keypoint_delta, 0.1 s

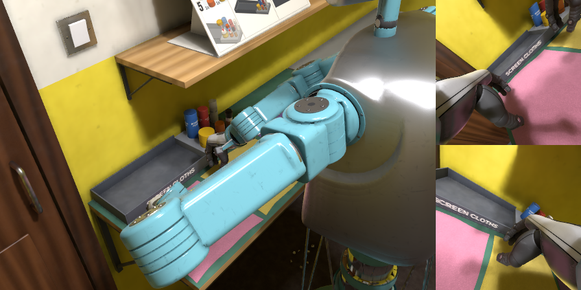R -69 748 903, -14 99 -3, -52 -4 86, 31, tips 15 24 125, 21 70 126, 4 70 126. L -190 764 698, 0 100 10, 66 8 -75, 63, tips 15 -8 125, 21 -85 125, 4 -85 125. Base. Camera 813, -5 60 80, 100 9 0

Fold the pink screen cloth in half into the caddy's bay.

R499511468516500500501500502t500499500i500501500m500501500 L497509488503496500503504482t500496500i500506500m500505500 B500500500
